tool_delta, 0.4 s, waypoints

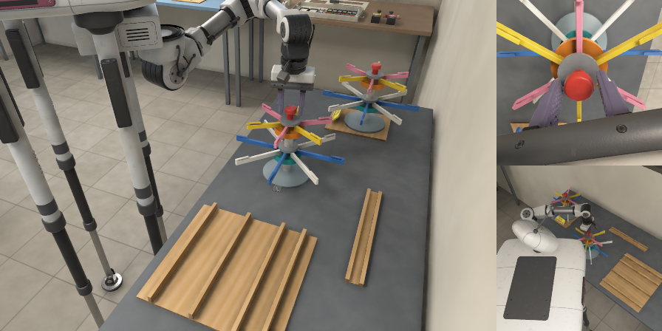R 115 511 917, 0 100 0, -98 0 17, 43. Base. Camera 1538, 0 61 79, 100 1 0

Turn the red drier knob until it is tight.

R500500500500501397500 B500500500
